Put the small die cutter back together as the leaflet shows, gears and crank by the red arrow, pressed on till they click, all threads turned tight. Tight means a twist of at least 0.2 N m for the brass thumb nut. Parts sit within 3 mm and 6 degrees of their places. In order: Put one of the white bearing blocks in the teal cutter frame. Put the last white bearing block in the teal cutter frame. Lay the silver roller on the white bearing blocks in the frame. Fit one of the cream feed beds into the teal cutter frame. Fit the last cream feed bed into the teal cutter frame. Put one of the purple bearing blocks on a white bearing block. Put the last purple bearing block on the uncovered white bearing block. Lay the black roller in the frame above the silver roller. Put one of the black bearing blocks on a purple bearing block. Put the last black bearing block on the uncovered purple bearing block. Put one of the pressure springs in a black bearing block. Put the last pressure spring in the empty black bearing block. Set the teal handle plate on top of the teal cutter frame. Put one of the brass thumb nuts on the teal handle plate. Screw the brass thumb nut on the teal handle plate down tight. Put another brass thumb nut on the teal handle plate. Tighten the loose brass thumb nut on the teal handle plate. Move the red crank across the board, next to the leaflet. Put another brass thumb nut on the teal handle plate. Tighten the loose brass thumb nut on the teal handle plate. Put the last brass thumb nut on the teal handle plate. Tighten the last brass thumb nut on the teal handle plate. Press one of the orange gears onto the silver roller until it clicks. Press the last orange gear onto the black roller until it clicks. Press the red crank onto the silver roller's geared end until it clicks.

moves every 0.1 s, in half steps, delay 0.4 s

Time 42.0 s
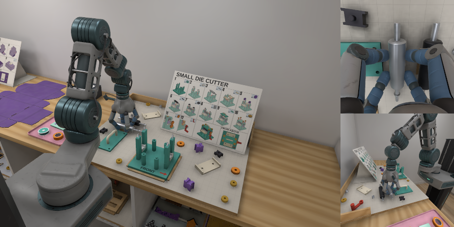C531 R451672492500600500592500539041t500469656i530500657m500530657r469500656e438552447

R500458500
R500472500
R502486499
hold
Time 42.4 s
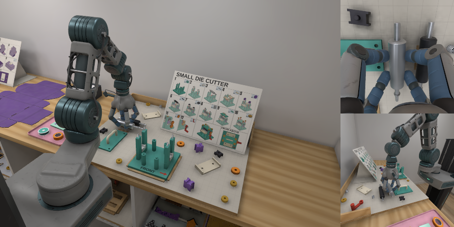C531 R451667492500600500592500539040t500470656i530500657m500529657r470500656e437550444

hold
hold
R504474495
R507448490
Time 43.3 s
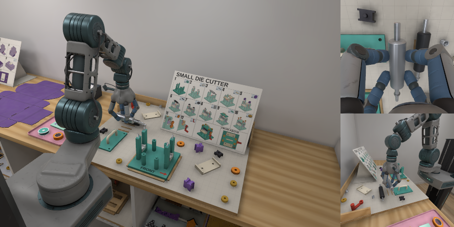C531 R451657491500600500592500539040t500470656i530500657m500529657r470500656e436547436

R559434421
R570464406
R573486399
R574498398
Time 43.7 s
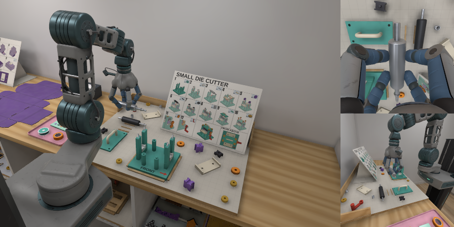C531 R456635484500600500592500539040t500470656i530500657m500529657r470500656e433544421

R576500397
R576504397
R571510400
R562528414
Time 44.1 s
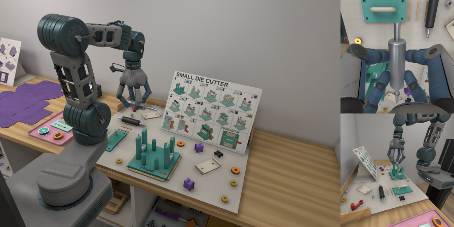C531 R469627466500600501592500539040t500470656i530500657m500529657r470500656e432544406

R548546433
R528558460
R512562482
R502564496e523490525
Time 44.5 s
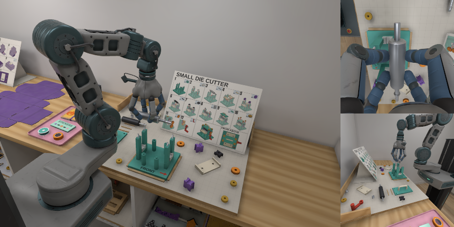C531 R484628445500600501592500539040t500470656i530500657m500529657r470500656e432546398

R501564502e516488553
R500562500e511488571
R497558500e517492564
R499544498e517498542
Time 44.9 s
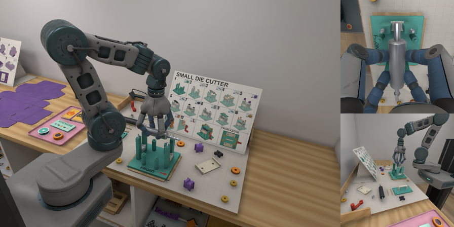C531 R491640436500600500592500539040t500470656i530500657m500529657r470500656e437546398

R499530498e513500525
R500514500
hold
R500496500
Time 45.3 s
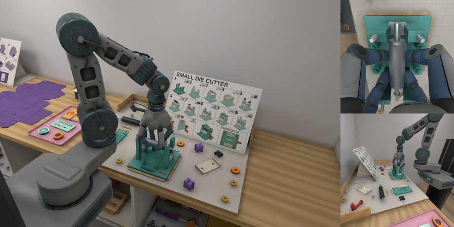C531 R491654436499600500592500539040t500470656i530500657m500529657r470500656e441544410

hold
hold
R500500500
R502506499
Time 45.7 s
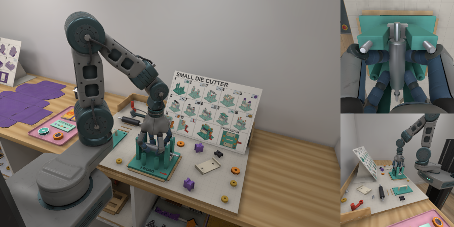C531 R491658436500600500592500539040t500470656i530500657m500529657r470500656e444544414

R502508499e505502511
R502510499t500512495i478500489m499478489r522500490e504502512
Rt500504498i492500497m500492497r508500497
R502500499t500499500i501500500m500501500r499500500
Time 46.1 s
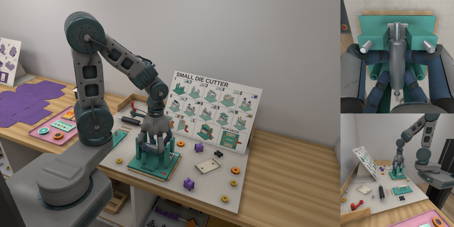C531 R491659436500600500592500539040t500470656i530500657m500529657r470500656e444544414

Rt500497500i503500500m500503500r497500500
Rt500495500i505500500m500505500r495500500
R500500500t500493501i507500500m500508500r494500500
Rt500493501i508500500m500508500r494500500
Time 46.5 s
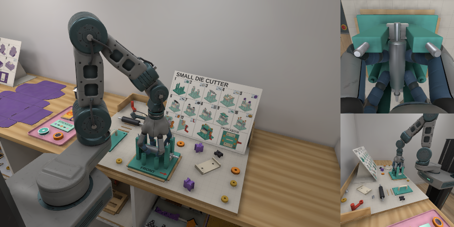C531 R492661435500600500592500539041t500470656i530500657m500530657r469500656e445544416

Rt500497501i504500500m500504500
Rr498500501
Rt500498501i502500501m500500501r500500501
Rt500501500i498500500m500497500r502500500
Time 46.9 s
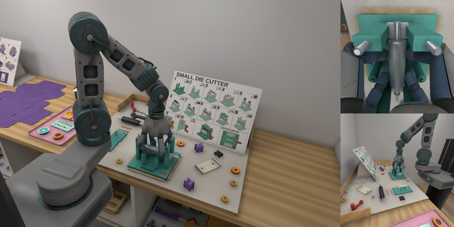C531 R492661435500600500592500539052t500464656i535500657m500535657r464500657e445544416

Rt500504499i493500498m500492498r508500498
Rm500493498r507500498
Rt500498501i503500501m500503501r498500501
R500490500i506500502
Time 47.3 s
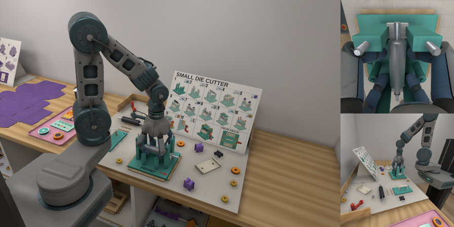C531 R492660435500600500592500539058t500462657i538500657m500539657r461500657e445544416

R500470500t500496501i507500502m500506501r494500501e472498498
R500444500i503500501r497500500e449498497
R498418501m500501500r499500500e435498492
R498404504t500488500i511500500m500511500r489500500e436500487
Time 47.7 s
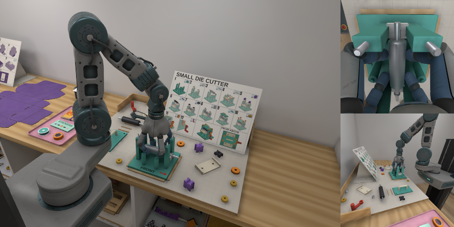C531 R492661435500600500592500539050t500465656i534500656m500534656r466500656e445544416

R497398512t500477500i523500500m500523500r477500500
R488410538t500478500i522500500m500523500r477500500
R475432575498502501500
R464460604497502500500
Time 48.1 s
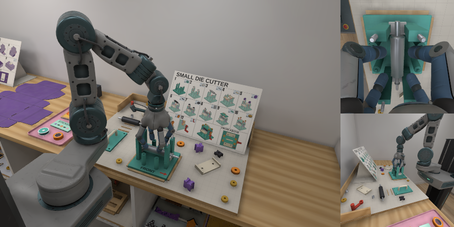C531 R492650435500600500592500539059t500461657i539500658m500539657r461500657e436544415

R459482618r498500500
R462496623
R471500624500500500500
R480502627500500500500
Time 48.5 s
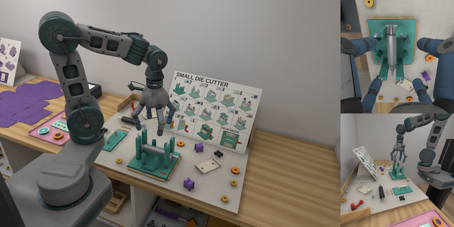C531 R489631443501600500592500539104t500438658i561500658m500561658r439500658e427544413

R490502627500500500500
R496506626500500500500
R499512626
R500528623502502499500
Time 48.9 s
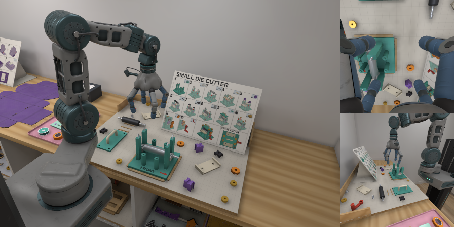C531 R482629465501600498592500538108t500437657i563500658m500563657r437500658e432544421

R501548618500502497500
R501570605
R500588589500500500500
R501600573
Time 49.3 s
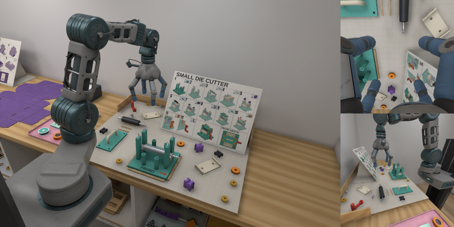C531 R480630494501600496593501538108t500437657i563500658m500563657r437500658e440549438

R503606562502500499500
R502594550
R501570536502500499500
R502540520
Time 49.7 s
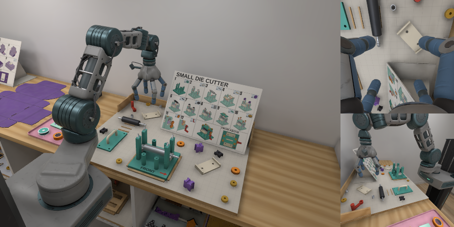C531 R480643516501600494593501537108t500437657i563500658m500564657r437500658e447561457

R501518509
hold
hold
hold
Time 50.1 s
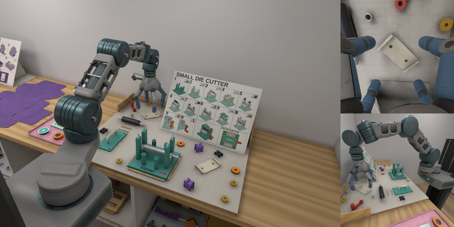C531 R480661526502600494593501536108t500437657i563500658m500564657r437500658e450574467

R502518499
R504534499
R504538499
R502532499
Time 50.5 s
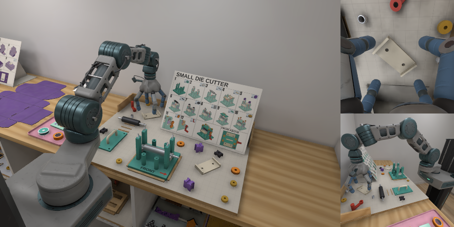C531 R480664527502600494593500536108t500437657i563500658m500564657r437500658e451576468

R499526498
R500520500
R500512500
hold
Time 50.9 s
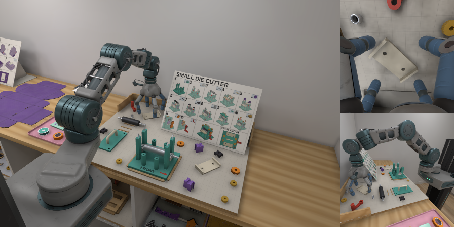C531 R480670527502600494593500536108t500437657i563500658m500564657r437500658e452578469

Ri501500500
Rt500506500i495500500m500494500r506500500
Rt500510500m500489500r510500500
Rt500505500i495500500m500495500r505500500
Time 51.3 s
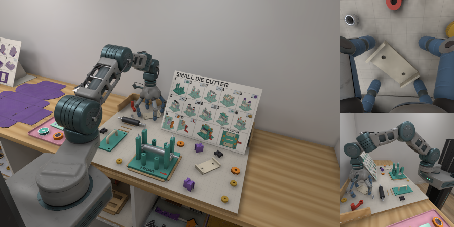C531 R480673527502600495593500536108t500437657i563500658m500564657r437500658e452580470

Rt500505500i495500500m500495500r505500500
Rt500499500i495500500m500499500r503500500
Rm500499500
Rt500504499i494500500m500494499r505500499
Rt500511499i484500499m500484498r514500498
